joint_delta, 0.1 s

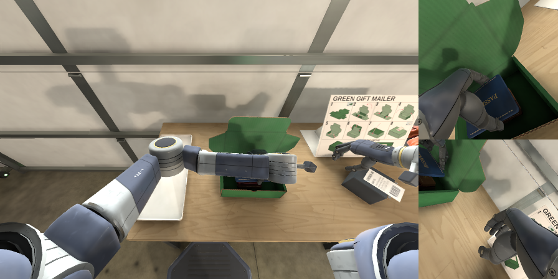R joints 94 54 -52 89 82 -89 -50, 399 -493 941, 14 1 -99, 87 47 13, 33, tips 15 23 124, 21 71 125, 4 71 125, -13 71 122, -27 74 110. L joints -23 70 -80 77 31 -97 92, 405 -195 880, 0 1 -100, -100 3 0, 90, tips 15 5 124, 24 -101 126, 6 -100 125, -10 -43 56, -22 -42 51. Torso joints 542. Base. Head 0 49. Camera 111 -3 1400, 66 0 -75, 0 -100 0

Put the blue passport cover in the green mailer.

R500500500501500500500501t500500500i500501500m500500500l500500500 L501499499498497507498485t500487502i500506502m500507500r500500500l500500500 B500500500 E500500
